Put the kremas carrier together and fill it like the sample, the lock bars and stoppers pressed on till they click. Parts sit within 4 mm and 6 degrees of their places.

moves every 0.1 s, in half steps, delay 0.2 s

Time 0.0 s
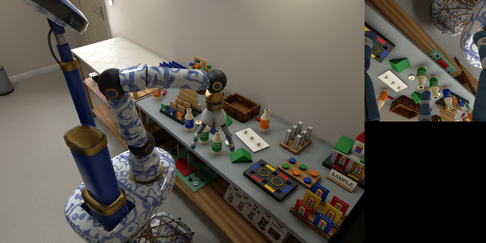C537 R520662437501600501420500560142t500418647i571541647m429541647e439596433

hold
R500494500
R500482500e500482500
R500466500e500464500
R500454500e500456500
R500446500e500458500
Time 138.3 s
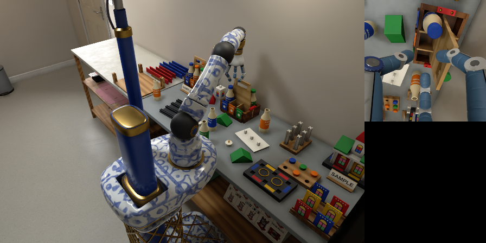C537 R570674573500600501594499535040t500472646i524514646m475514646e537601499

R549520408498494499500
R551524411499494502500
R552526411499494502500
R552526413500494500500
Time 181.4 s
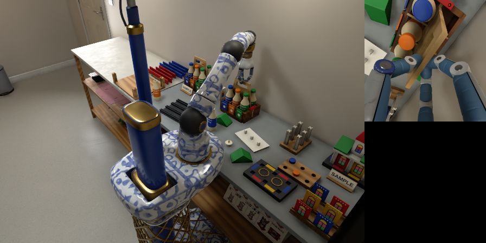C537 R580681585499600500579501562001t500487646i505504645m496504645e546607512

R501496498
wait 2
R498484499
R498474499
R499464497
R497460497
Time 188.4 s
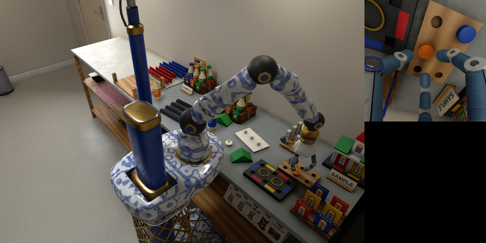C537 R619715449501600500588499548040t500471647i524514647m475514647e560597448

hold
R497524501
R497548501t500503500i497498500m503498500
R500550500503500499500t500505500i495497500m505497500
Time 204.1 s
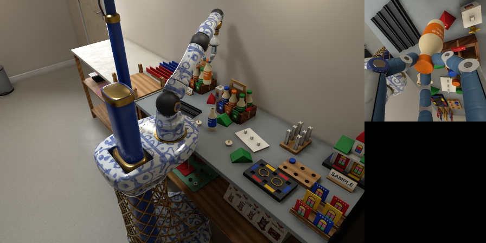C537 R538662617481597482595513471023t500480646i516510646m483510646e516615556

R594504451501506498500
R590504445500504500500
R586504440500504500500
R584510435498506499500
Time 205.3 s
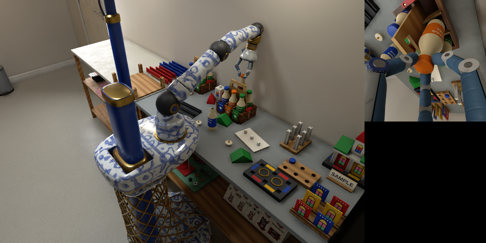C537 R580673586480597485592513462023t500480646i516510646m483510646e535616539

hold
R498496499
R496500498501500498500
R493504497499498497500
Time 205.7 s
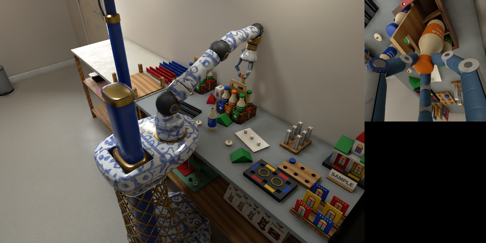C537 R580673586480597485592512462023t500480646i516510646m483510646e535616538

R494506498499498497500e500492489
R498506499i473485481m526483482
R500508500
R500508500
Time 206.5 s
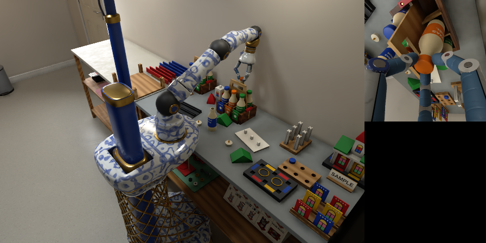C537 R579677586482597484592511463023t500480646i516510646m483510646e535614536

R500506500
hold
hold
R500520500
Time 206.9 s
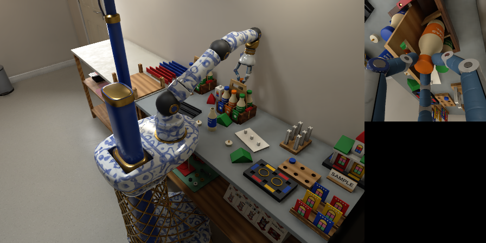C537 R579679586482597484592511463023t500480646i516510645m483510646e535614536

R499542497
R501550498
R500544500t500516492i479488487m521487488
R500536500t500506498i492496497m508495497
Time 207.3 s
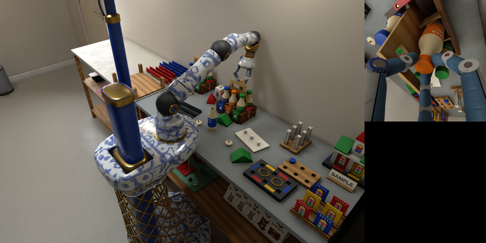C537 R579686586482597484592511463023t500480646i516510645m483510646e536616536

R498524499t500499500i501500500m499500500
R501510498t500499500i501501500m499500500
R501502498t500499499i501501499m499501499
R500502500t500498499i501501499m499501499
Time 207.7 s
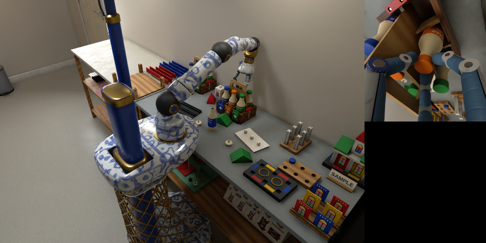C537 R579692586482597484592511463027t500478646i518511646m481511646e537617537

Ri502501500m498501500
Rt500498500m499501500
Rt500499500i502501500
R500494500t500499501i502501501m499501501
R503472503t500499501i502501501
R505446504i502501501m499501501
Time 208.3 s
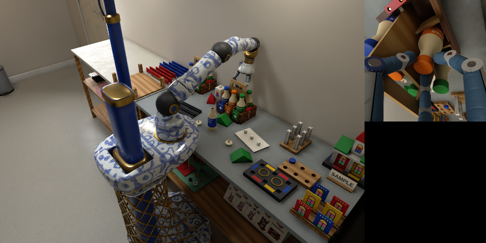C537 R579692586482597484592511463032t500476646i520512646m479512646e537617537

R508426492501500498500m499500500
R509418473t500497500i503501500m497501500
R518438442503500497500i503501500
R530466413504500495500
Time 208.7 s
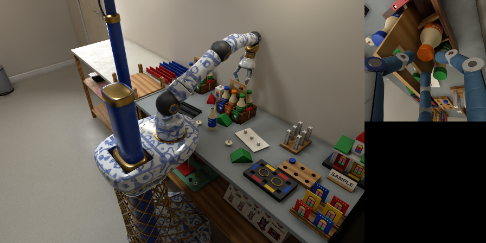C537 R580680585483597485592510463035t500475646i522513647m478513647e535613535

R536488398503500497500e501452425
R536502398503500497500e502464427
R535512400503500497500
R535518400503500497500
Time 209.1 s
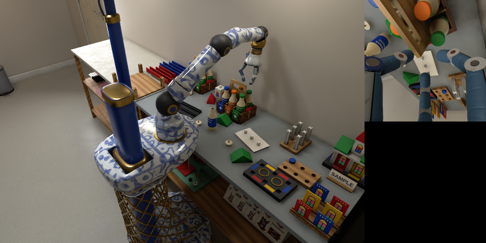C537 R586673566486598487593508463040t500472646i524514647m476514647e534602520

R535524400504502495500
R535528402504502495500
R535528402503500497500
R536530403502498496500
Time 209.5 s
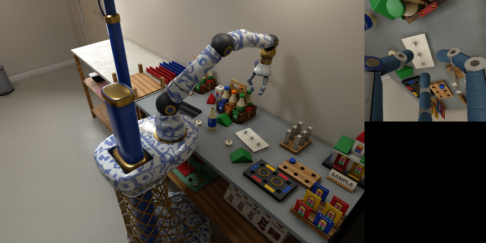C537 R595679542489599491593507463040t500472646i524514647m475514647e534597507

R536532404502500494500
R534532404504500495500e510506450
R534530404504500495500e513510447
R534532404
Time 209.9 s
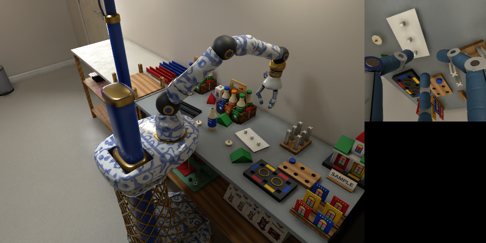C537 R602685523492599493593505463040t500472646i524514647m475514647e536598497

R534534404502500496500
R535536406504500495500
R533540405504500495500
R532542407502500494500
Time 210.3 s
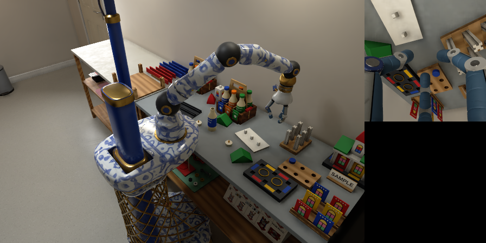C537 R609692501495600495593503463040t500472646i524514647m475514647e539602487

R532548409502500494500
R530552413504500495500
R525554424504500495500
R520554437502500494500
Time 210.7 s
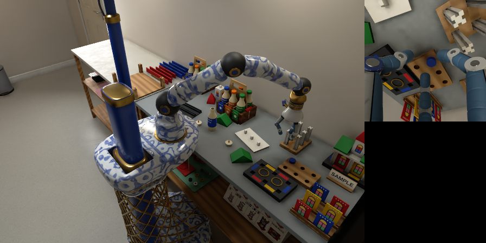C537 R616702481498600498593502463040t500472646i524514647m475514647e544610477

R513550458e511536468
R508540475501500498500e508528480
R504524491501500498500
hold
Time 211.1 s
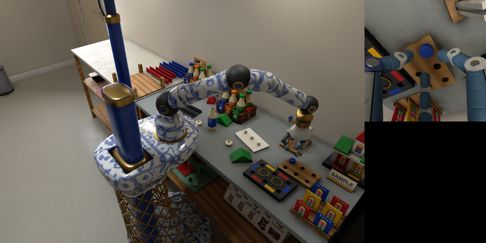C537 R620714469500600500593500463040t500472646i524514647m475514647e547618471

hold
R500498500
R500504500
R500522500
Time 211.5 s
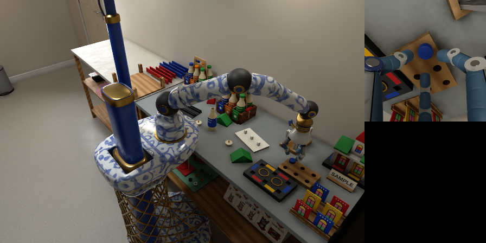C537 R620716468501600500593499463040t500472646i524514647m475514647e547619471

R500542500t500503500i498498500m503498500
R500546500t500505500i496497500m505497500
R500538500
R500520500t500505500i495498500m505497500
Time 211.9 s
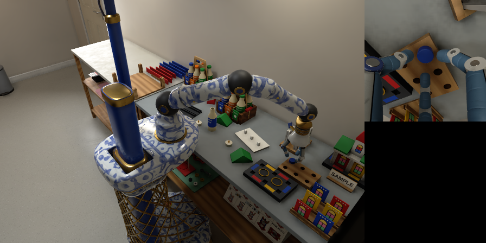C537 R620722468501600501593500463038t500473646i524513647m477513647e549622471

Rt500505500i495498500m505497500
Rt500505500i495498500m505498500
Rt500501500i500499500m505497500
Rt500505498i493496497m507496497
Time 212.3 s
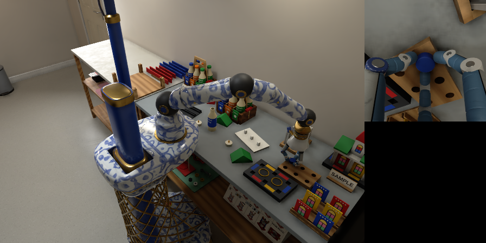C537 R620725468501600500593499463026t500479647i519511647m482510647e549624471

Rt500510495i487492493m513493493
Rt500515493i481489489m518490489
Ri482490490
R500496500
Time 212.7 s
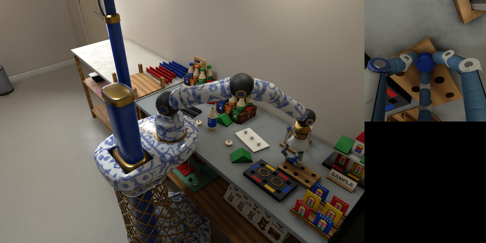C537 R620726468501600500593499463023t500480646i518510646m483509647e549624471

R499474502t500513494m516490491
R497448503
R479430513
R462420523
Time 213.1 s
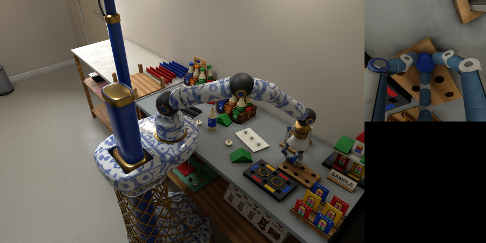C537 R620722468501600500593499463023t500480646i517510646m484509646e548620471

R449422533
R440426540e443422511
R433434546
R428440548
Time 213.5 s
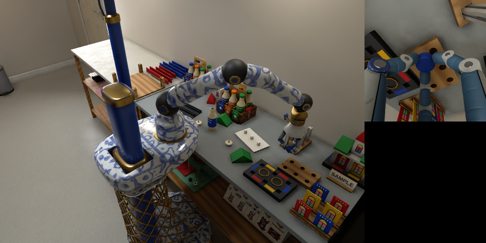C537 R612705474502600500593499463023t500480646i517510646m484509646e537603474

R427450556
R425462560
R422474563501498503500
R420482566
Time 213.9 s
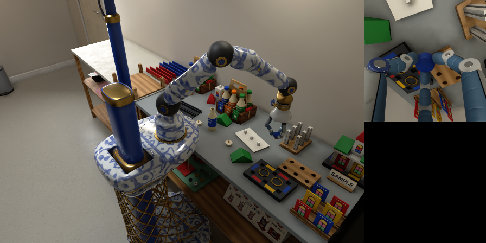C537 R594693487502600500593498463023t500480646i517510646m484509646e524589480

R419488568
R421492569
R421494569e449474524
R421494569
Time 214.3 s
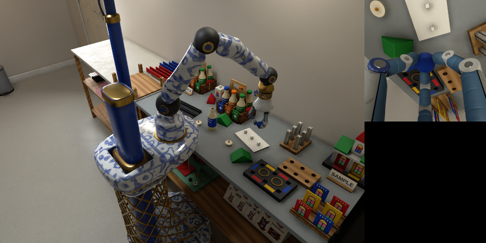C537 R579690500502600500593499464023t500480646i517510646m484509646e512581487

R422494567
R421494569
R421494569502498501500
R421496569
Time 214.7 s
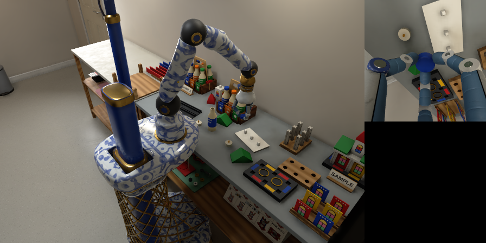C537 R560689517501600500593499464023t500480646i517510646m484509646e500576493

R423496570
R424496568
R431498562
R438500554
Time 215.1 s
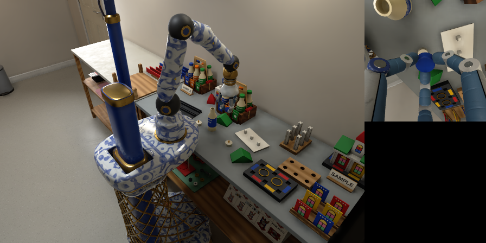C537 R545688530502600500594499465023t500480646i517510646m484509646e489574498

R452502543
R465504531
R482502516
R495500507
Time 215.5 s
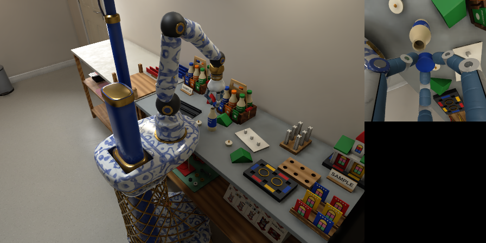C537 R533688541502600500594499465023t500480646i517510646m484509646e485573500

hold
hold
R501502498t500518491i478487487m520487487
R501504498t500529482i466480473m533480473
R500508500t500537473i458475459m541475459
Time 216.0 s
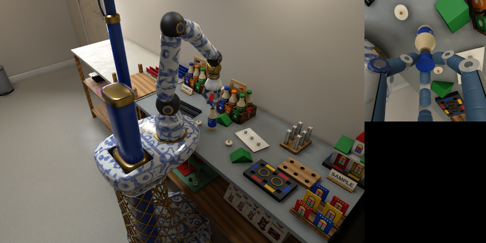C537 R531689543501600501594499465023t500480646i517510646m484509646e485573500

R500510500i458475458m542475458
R500508500
R500508500
R500508500
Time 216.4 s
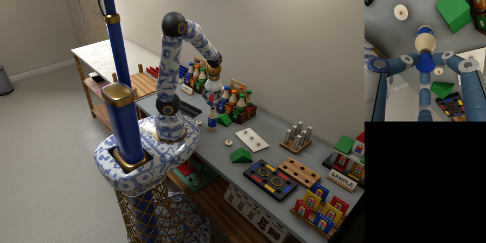C537 R531691543501600501594500465021t500482645i516510646m484509646e487574501

R502510501
R500508500
R500504500
hold
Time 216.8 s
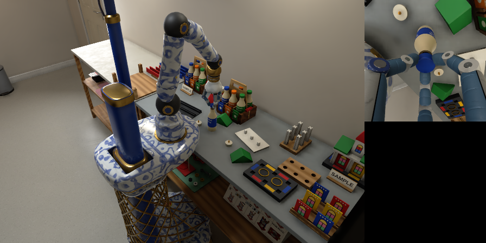C537 R532693543501600501594500465021t500482645i516510646m484509646e489574501

R500500500
hold
R500502500
R500508500
R500514500
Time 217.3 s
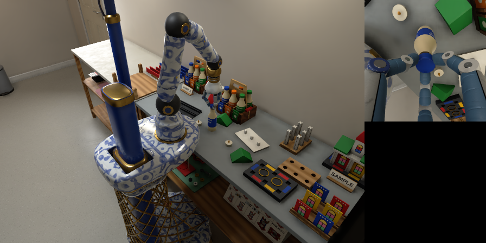C537 R532693543501600501594499465021t500482645i516510646m484509646e490574501

R500518500
R500518500
R501520498
R501526498m542476458
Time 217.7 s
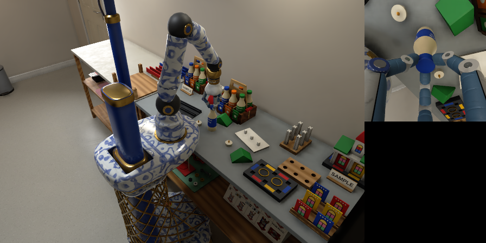C537 R531696543501600501594499465021t500482645i516511645m484509646e493574501

hold
hold
hold
R501498498t500531480i463477467m538478467
R502468501t500528484i466479473m535480473
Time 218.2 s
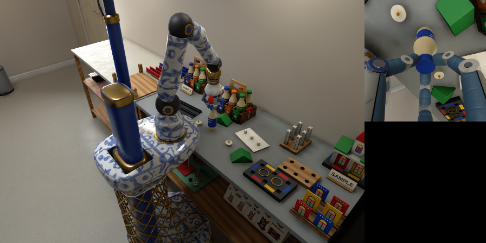C537 R531696543501600501594499465021t500482644i516511645m484509645e493575501

R504430510500496500500t500526486i468481476m532481476
R505406524500492500500t500524486i470482478m531483477
R512404544500492500500t500523487i472483480m530484479
R517410559499492502500t500523488i473483481m529485480
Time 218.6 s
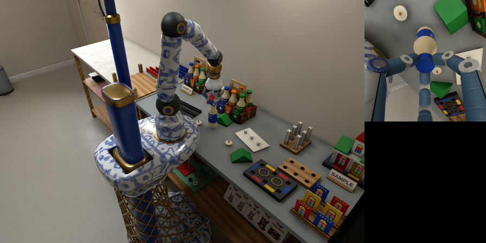C537 R532683545501600501595499468022t500481645i516510645m484509646e483573501

R516422570499490502500t500522489i474484482m527485482
R514436580500490500500
R514448590500490500500t500521489i474485483e573512513
R514460597500490500500i475485483m526486483
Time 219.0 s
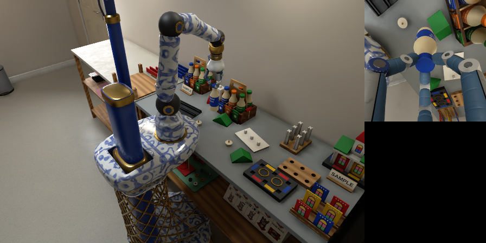C537 R536664562501600500597499476022t500480646i516510646m484509646e487574502

R517470600502492501500
R517480605502492501500
R525488601501490498500i475486484
R534494599501490498500
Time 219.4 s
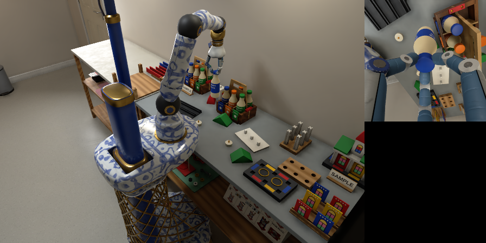C537 R539659582500600500598500481022t500480646i516510646m484509646e506580510

R551502591503490499500
R565512577503490499500
R581526549501490498500
R588538522501490498500e551560534
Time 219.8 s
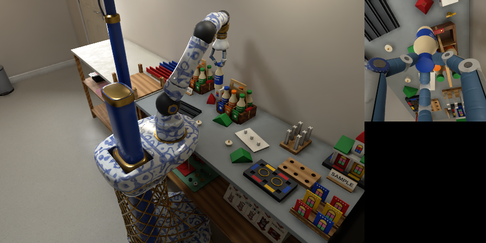C537 R550659601500600500599500488022t500481646i516510646m484509646e520593526

R580542490503490499500
R566540467503490499500
R543536464501492498500
R524532473
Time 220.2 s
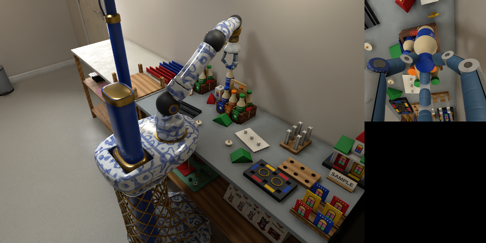C537 R567668601500600501600500496022t500481646i516510646m484509646e529602529

R512518488
hold
hold
R498498499
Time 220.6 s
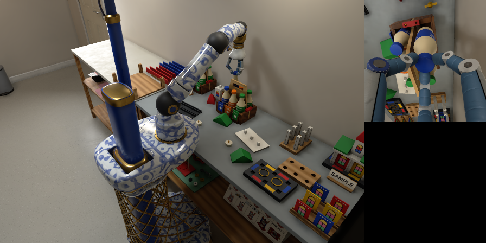C537 R570672598500600501600500497022t500481646i516510646m484509646e531602527

hold
R497500497
R493502495
R493504497
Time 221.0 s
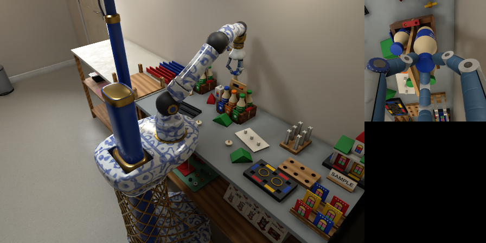C537 R570673597500600501600500497022t500481646i516510646m484509646e531602527

R496506498
R498508499
R501508498
R500506500
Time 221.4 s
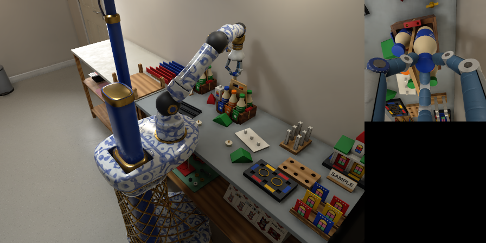C537 R569674597500600501600500497022t500481646i516510646m484509646e531602526

R500508500
R500508500
R501508498
R498508499i476485484m525486483
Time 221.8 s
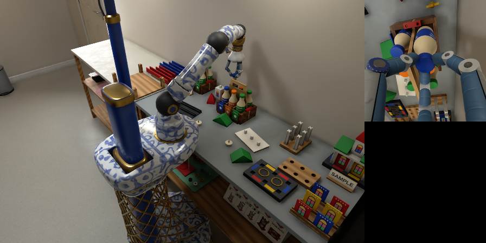C537 R569676597500600501600500497022t500481646i516510646m484509646e531602526

R498506499
R500502500
hold
hold
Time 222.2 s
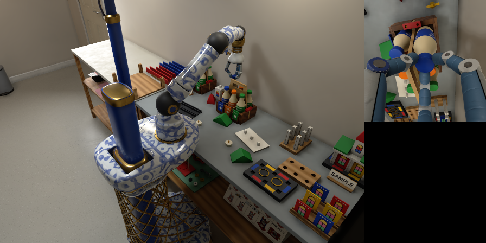C537 R569678597500600501600500497022t500480646i516510646m484509646e531602526

hold
R500520500
R500542500
R500548500
R498544499t500516492i481489489m519489489e514514497
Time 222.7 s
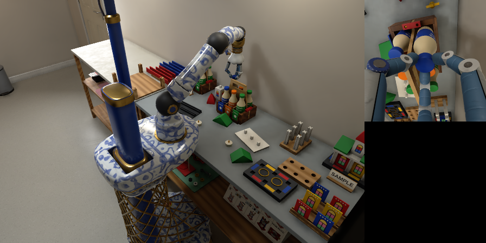C537 R569681597500600501600500497022t500480646i516510646m484509646e532604527

R498534499t500506498i493496497m507496497
R499524497t500499500i501500500m499500500
R498512499t500499500i501500500m499500500
Rt500498500i501500500m499501500
